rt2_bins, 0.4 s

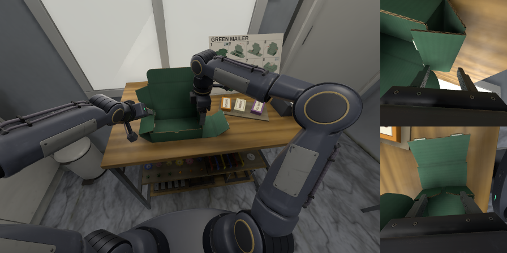R 478 -115 73, 1 0 -100, -100 3 -1, 75. L 509 129 77, 66 -20 -72, 1 96 -26, 62. Base. Camera 49 -10 486, 67 -9 -74, -14 -99 0

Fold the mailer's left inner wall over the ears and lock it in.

0 128 128 128 128 128 128 80 129 128 121 77 143 116 111 128 128 128
